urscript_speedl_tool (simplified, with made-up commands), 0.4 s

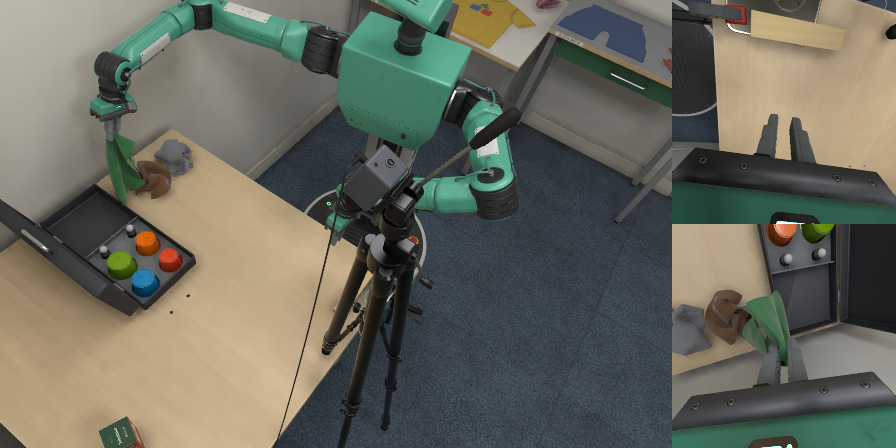R -528 1127 1071, -18 95 -24, -55 -30 -78, 10. L 131 1248 839, -12 99 -12, -56 -17 -81, 16. Base. Camera 1418, 9 81 58, 99 -11 0

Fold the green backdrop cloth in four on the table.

right: speedl(in_tool([0.004, 0.004, -0.015, 0.00, 0.00, 0.00]), a=5)
right: rq_move(243)
left: speedl(in_tool([0.002, -0.001, -0.001, 0.00, -0.03, 0.00]), a=5)
left: rq_move(218)
set_base([0.000, 0.000, 0.000])
